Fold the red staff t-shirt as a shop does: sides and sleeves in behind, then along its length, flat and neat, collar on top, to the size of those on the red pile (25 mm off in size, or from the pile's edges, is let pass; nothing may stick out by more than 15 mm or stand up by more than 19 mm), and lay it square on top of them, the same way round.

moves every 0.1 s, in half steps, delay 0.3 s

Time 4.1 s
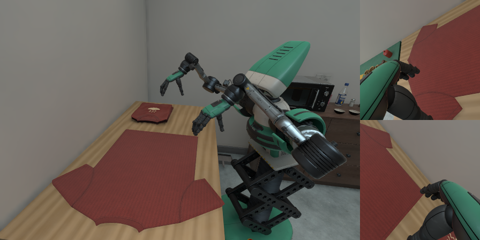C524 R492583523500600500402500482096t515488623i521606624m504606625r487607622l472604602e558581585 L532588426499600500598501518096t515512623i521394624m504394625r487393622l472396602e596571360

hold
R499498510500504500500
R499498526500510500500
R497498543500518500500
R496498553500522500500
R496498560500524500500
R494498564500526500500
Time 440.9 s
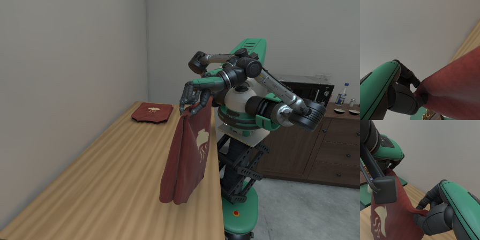C524 R529555423479588458407469482000t514539623i516557624m507545563r490543556l478542551e528537524 L507555382462584461592531476000t517461623i516442624m507455562r490457556l478458551e617562413

hold
hold
R500498503
L500498503
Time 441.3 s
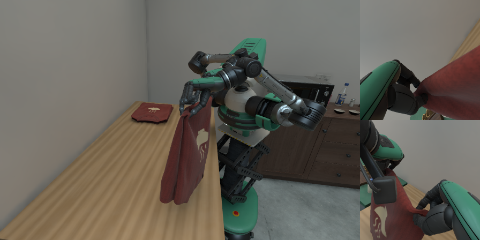C524 R529555423479588458407469482000t514539623i516557624m507545563r490543556l478542551e528537524 L507555383462584461592531476000t517461623i516442624m507455562r490457556l478458551e617562413

hold
hold
hold
hold
hold
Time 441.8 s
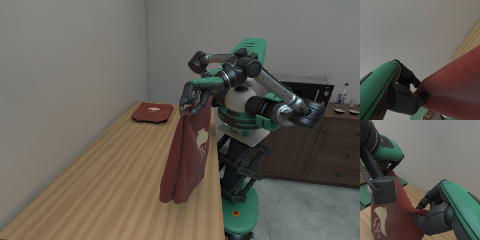C524 R529555423479588458407469482000t514539623i516557624m507545563r490543556l478542551e527537525 L507555383462584461592531476000t517461623i516442624m507455562r490457556l478458551e617562413

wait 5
B500500499
B500501494
B501503485
B502505476
B503506468
B504508460
B505510451
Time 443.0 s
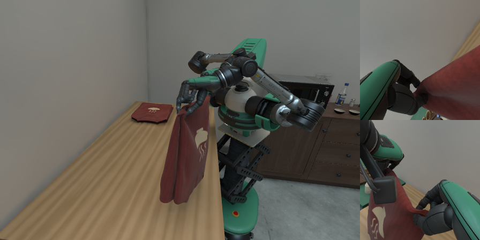C524 R527555425478588459406469484000t514539623i516557624m507545563r490543556l478542551e528537526 L503555385461584462591531474000t517461623i516442624m507455562r490457556l478458551e615562412

B505511443
B506512437
B507514431
B508515426
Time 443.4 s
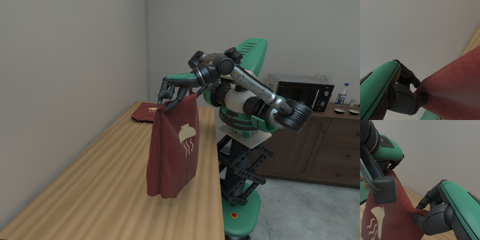C524 R515555431473588462405469496000t514539623i516557624m507545563r490543556l478542551e528537531 L487555395456584467588531463000t517460623i516442624m507455562r490457556l478458551e602562408

B508515421
L500498500 B508516417
B508517414
B509517413
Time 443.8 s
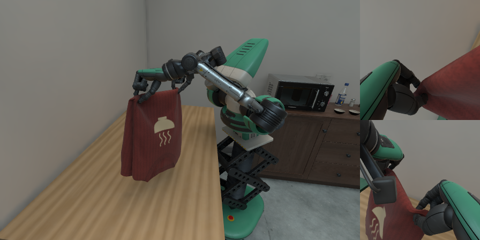C524 R497555446466588468406469515000t514539623i516557624m507545563r490543556l478542551e529537540 L462555415451584476578531446000t517461623i516442624m507455562r490457556l478458551e579562406

B509517413
B509517413
B509517413
B509516415
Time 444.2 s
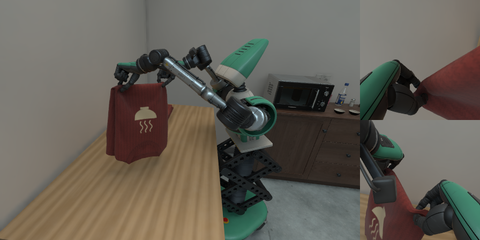C524 R480555468459588477412469537000t514539623i516557624m507545563r490543556l478542551e534537551 L439555447446584489563531429000t517461623i516442624m507455562r490457556l478458551e550562409

B508516419
B507515423
B507514427
B507513433
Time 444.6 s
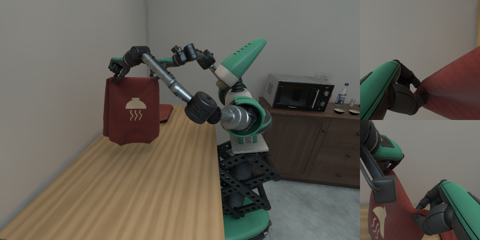C524 R468555493455588488424469557000t514539623i516557624m507545563r490543556l478542551e541537561 L423555483445584502544531416000t517461623i516442624m507455562r490457556l478458551e522562419

B506512440
B505510447
B504509454
B503508462
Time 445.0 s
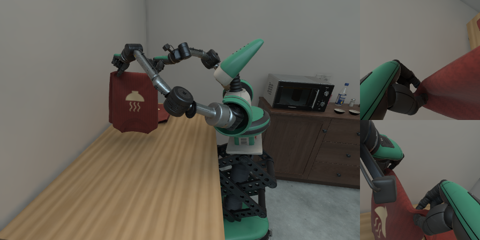C524 R464555516453588497437469571000t514539623i516557624m507545563r490543556l478542551e549537568 L417555514447584513526531409000t517461623i516442624m507455562r490457556l478458551e501562433

B502506471
B502504480
B501502489
hold
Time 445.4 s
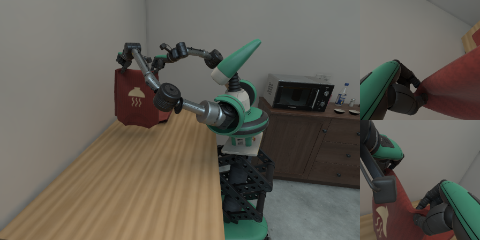C524 R463555530453588503446469578000t514539623i516557624m507545563r490543556l478542551e555537571 L417555534449584519515531406000t517461623i516442624m507455562r490457556l478458551e489562444

hold
hold
hold
hold
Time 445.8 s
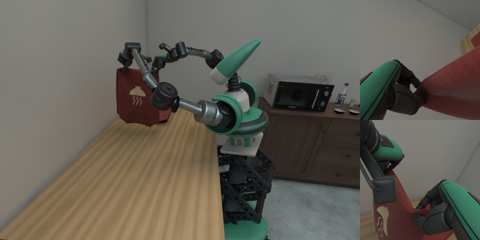C524 R463555533453588504449469580000t514539623i516557624m507545563r490543556l478542551e557537572 L417555539449584521512531406000t517461623i516442624m507455562r490457556l478458551e486562448

hold
hold
hold
hold
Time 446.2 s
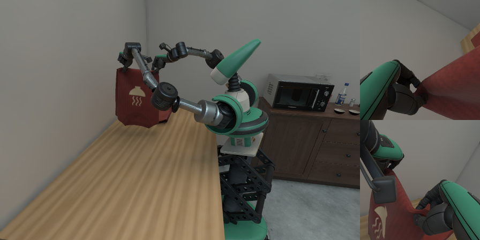C524 R463555533453588504449469580000t514539623i516557624m507545563r490543556l478542551e557537572 L418555539449584521512531406000t517461623i516442624m507455562r490457556l478458551e486562447

hold
hold
hold
hold
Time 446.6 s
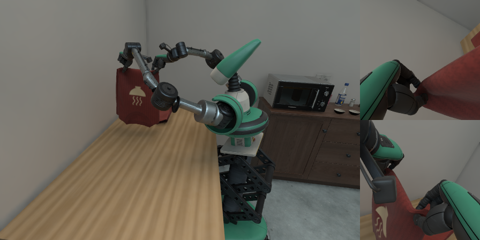C524 R463555533453588504449469580000t514539623i516557624m507545563r490543556l478542551e557537572 L418555539449584521512531406000t517461623i516442624m507455562r490457556l478458551e486562447

hold
hold
hold
hold
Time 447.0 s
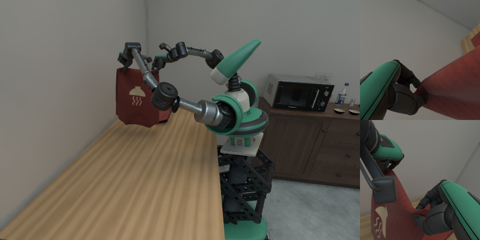C524 R463555533453588504449469580000t514539623i516557624m507545563r490543556l478542551e557537572 L418555539449584521512531406000t517461623i516442624m507455562r490457556l478458551e486562447

hold
hold
hold
hold
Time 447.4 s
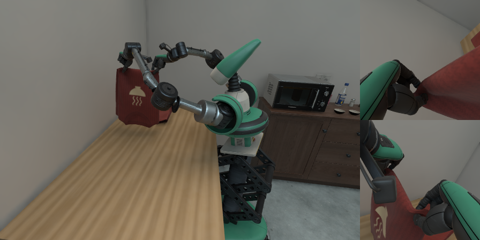C524 R463555533453588504449469580000t514539623i516557624m507545563r490543556l478542551e557537572 L418555539449584521512531406000t517461623i516442624m507455562r490457556l478458551e486562447

hold
hold
hold
hold
hold
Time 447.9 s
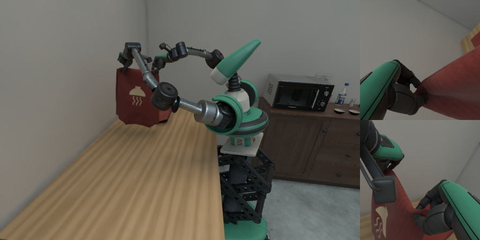C524 R463555533453588504449469580000t514539623i516557624m507545563r490543556l478542551e557537572 L418555539449584521512531406000t517461623i516442624m507455562r490457556l478458551e486562447

R500500500497502500500 L500500500
R500502500497504500500 L500502500499500502500
R500504500496506499500 L500504500
R500504500496508499500 L502504501497502500500
R502504501493508499500 L502504501497502500500
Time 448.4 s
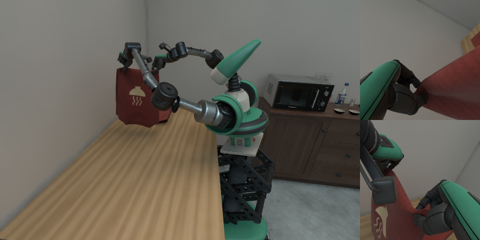C524 R463555533453588504449470581000t514539623i516557624m507545563r490543556l478542551e557537572 L418555539449584521512531406000t517461623i516442624m507455562r490457556l478458551e486562447

R502506501493508499500 L502506501
R502506501493508499500 L500508500499502502500
R500508500494510498500 L500510500497502503500
R502510501494510498500 L500512500
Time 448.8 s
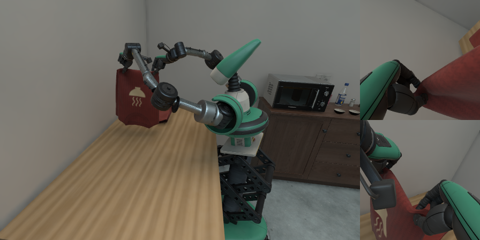C524 R463556533454589503453473584000t514539623i516557624m507545563r490543556l478542551e556538571 L417556539449584520511529405000t517461623i516442624m507455562r490457556l478458551e486562448

R500514503493510499500 L502512501496502502500
R500514503493510499500 L502514501
R500514506493512499500 L502514504497502500500
R502516504490512499500 L500518503496502502500
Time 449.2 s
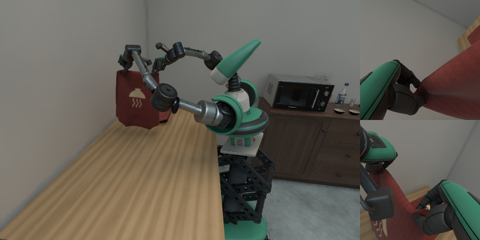C524 R463558533456590502459478588000t514539623i516557624m507545563r490543556l478542551e555539570 L417559539448583519510528404000t517461623i516442624m507455562r490457556l478458551e486563447

R502518504490512499500 L500518503
R500518506490512499500 L502520504497502503500
R501520508492512501500 L503520505496502502500
R504524514490512502500 L504524511
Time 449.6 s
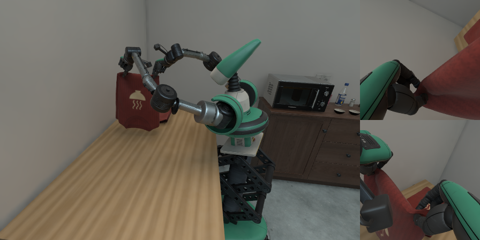C524 R463562534456590499466484593000t513539623i516557624m507545563r490543556l478542551e553540569 L417562540448583518508525404000t517461623i516442624m507455562r490457556l478458551e485564447

R506528521489512501500 L504528520496500502500
R505530528489510501500e502506528 L505532528496502502500
R504532532492510501500 L504532532496502502500
R505530534493508502500 L504530532
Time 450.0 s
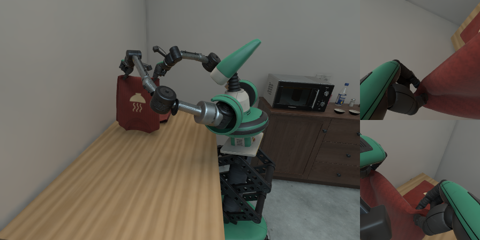C524 R463567536456590497474490596000t513539623i516557624m507545563r490543556l478542551e552542571 L418567541447583516507523403000t517461623i516442624m507455562r490457556l478458551e485566447

R506530532494506500500 L506528532499500502500e497498516
R506528532 L505528531
R505526531 L505526531
R505526531 L505526531
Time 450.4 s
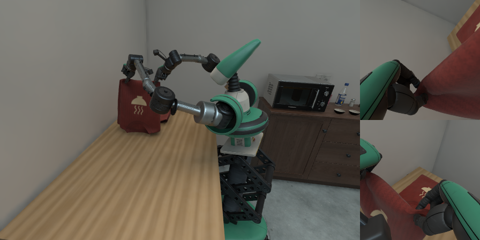C524 R464573542455589494480496598000t513539623i516557624m507545563r490543556l478542551e552544577 L418573548447583515506521402000t517461623i516442624m507455562r490457556l478458551e484567450

R503526530 L503526530
R503524530 L505524528
R505526528 L506526527
R505526525501498498500 L503526524
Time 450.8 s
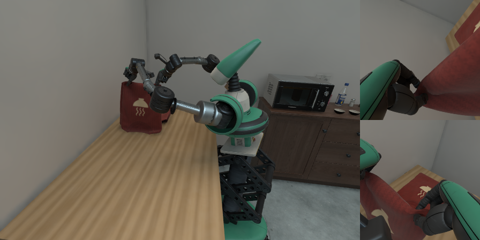C524 R465579549455589494481497598000t513539623i516557624m507545563r490543556l478542551e553546584 L419579554446583514506521402000t517461623i516442624m507455562r490457556l478458551e483568453

R504526522 L504526522
R503526521 L503526521
R504528520e508502515 L504526520
R503526518e508504515 L503526518
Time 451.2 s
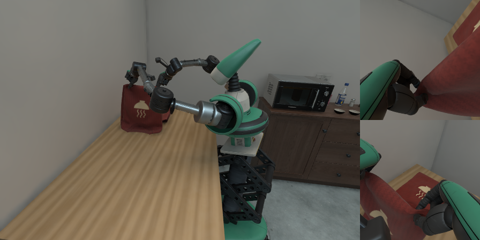C524 R465585554455589494480497598000t513539623i516557624m507545563r490543556l478542551e554548590 L420585559446583514506521402000t517461623i516442624m507455562r490457556l478458551e482569456

R503522518 L504524517e498502511
R502524515 L502524515e500502506
R504522514 L501522514
R502524513 L502526513
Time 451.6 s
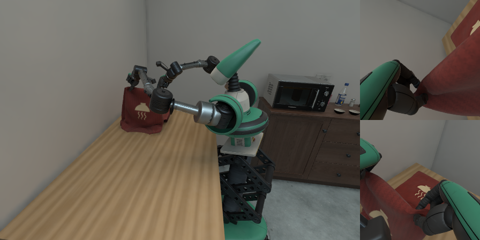C524 R466590558455589494480497598000t513539623i516557624m507545563r490543556l478542551e556549593 L420590564446583515505521402000t517461623i516442624m507455562r490457556l478458551e481571459

R501520511 L502520510
R502520510 L502518510
R503516508 L502516507
hold
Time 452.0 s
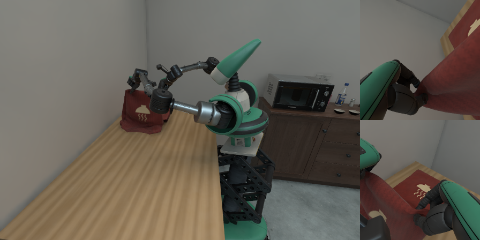C524 R466595561455589494480497598000t513539623i516557624m507545563r490543556l478542551e556551596 L420595566446583515505521402000t517461623i516442624m507455562r490457556l478458551e481572461

R502502501 L502502501
hold
hold
hold
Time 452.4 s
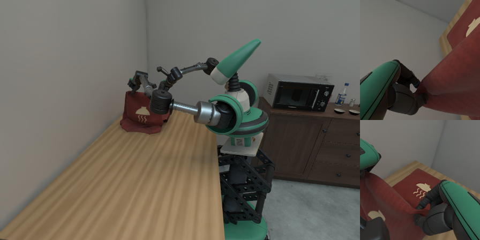C524 R467598563455589494480496598000t513539623i516557624m507545563r490543556l478542551e556553598 L421598568446583515505521402000t517461623i516442624m507455562r490457556l478458551e481573461

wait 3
B501498500
B505489500
B510476500
R501500508499500502500 B516463499
B520453499
B523445499
